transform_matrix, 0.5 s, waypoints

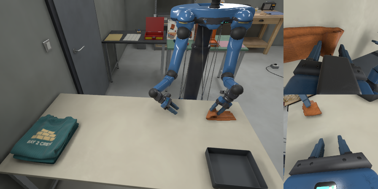R 553 -269 56, 26 81 -53, 95 -30 0, 45. L 532 30 46, 9 -47 -88, -9 -88 46, 59. Base. Camera 1444 -433 907, -78 -9 -62, -9 100 -3
right matrix: 0.159 0.953 0.259 0.553 0.507 -0.304 0.807 -0.269 0.847 0.003 -0.531 0.056; gripper: 0.045
left matrix: 0.992 -0.085 0.089 0.532 -0.034 -0.884 -0.467 0.030 0.119 0.460 -0.880 0.046; gripper: 0.059
base: 0.000 0.000 0.000

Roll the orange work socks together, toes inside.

left matrix: 0.980 -0.131 0.150 0.532 -0.117 -0.988 -0.098 0.027 0.161 0.078 -0.984 0.070; gripper: 0.072
